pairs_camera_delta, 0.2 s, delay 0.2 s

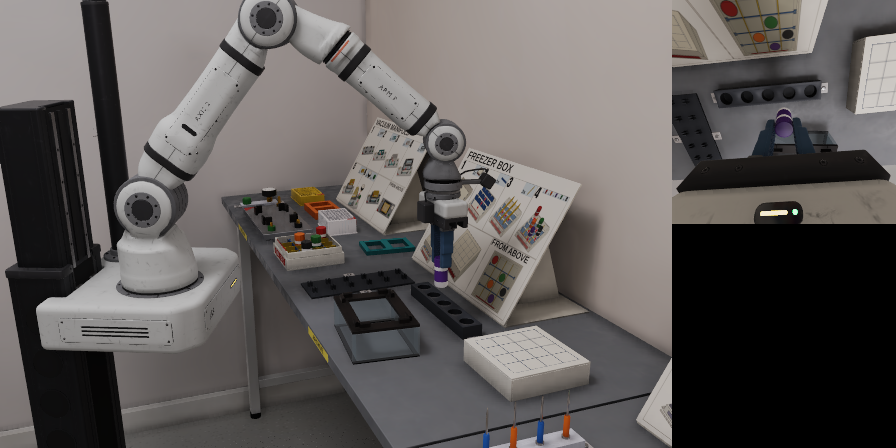R 199 65 1275, 2 96 28, 31 26 -92, 24. Base. Camera 1410, -3 -96 -28

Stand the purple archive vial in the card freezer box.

position x=-66 y=-23 z=+74 rotation rx=+0.2 ry=+0.0 rz=+0.1 grip=-5 | base forward=+0 left=+0 turn_left=+0.0
